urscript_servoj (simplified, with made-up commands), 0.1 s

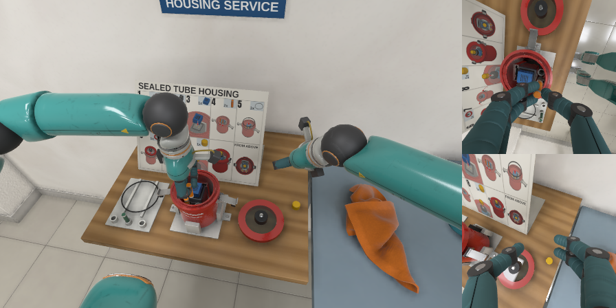R joints 110 91 -102 115 -92 42 -63, 527 -287 192, 53 23 -81, 39 -92 0, 47, tips 0 -33 146, 12 32 146, -12 31 146. L joints 110 31 -73 95 -84 92 -89, 420 -42 202, 11 2 -99, -99 -5 -11, 2, tips 0 11 146, 12 -7 147, -12 -9 147. Torso joints 474. Base. Camera 77 -198 702, 67 10 -74, 12 -99 -3
right: servoj([1.9212, 1.5939, -1.7768, 2.0141, -1.6035, 0.7401, -1.0909])
right: rq_move(160)
right: set_thumb([0.000, -0.033, 0.146])
right: set_index([0.012, 0.032, 0.146])
right: set_middle([-0.012, 0.031, 0.146])
left: servoj([1.9117, 0.5483, -1.2674, 1.6634, -1.4670, 1.6101, -1.5609])
left: rq_move(251)
left: set_thumb([0.000, 0.011, 0.146])
left: set_index([0.012, -0.007, 0.147])
left: set_middle([-0.012, -0.009, 0.147])
set_torso([0.474])
set_base([0.000, 0.000, 0.0000])

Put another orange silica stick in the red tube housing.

right: rq_move(159)
right: set_middle([-0.012, 0.032, 0.146])
left: servoj([1.9022, 0.5261, -1.2786, 1.6527, -1.4870, 1.5928, -1.5546])
left: rq_move(255)
left: set_thumb([0.000, 0.008, 0.145])
left: set_index([0.012, -0.004, 0.146])
left: set_middle([-0.012, -0.008, 0.146])
set_base([0.000, 0.000, 0.0002])
